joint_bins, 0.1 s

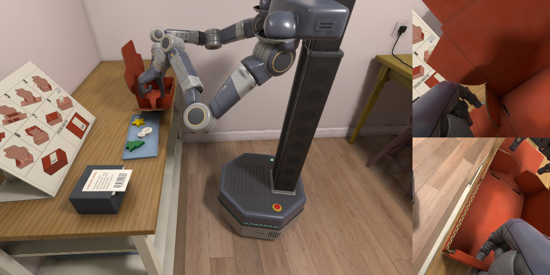R joints 21 71 -64 56 80 -88 -63, 572 -111 790, 2 -24 -97, -4 97 -24, 1, tips 15 35 123, 17 55 122, 7 46 61, -10 44 56, -22 42 51. L joints 25 56 -58 99 23 -101 51, 543 121 854, 0 0 -100, -99 -16 0, 49, tips 15 -3 125, 15 -91 125, 7 -44 74, -10 -40 66, -22 -39 60. Torso joints 448. Base. Camera 177 931 1310, 13 -77 -63, -99 -15 -2

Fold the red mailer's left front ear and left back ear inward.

128 128 128 128 128 128 128 0 128 128 128 128 128 128 128 128 128 128 128 128 128 128 128 131 122 125 128 124 133 128 131 128 128 128 128 128 128 128 128 128 128 128 128 128 128 128 128 128 128 128
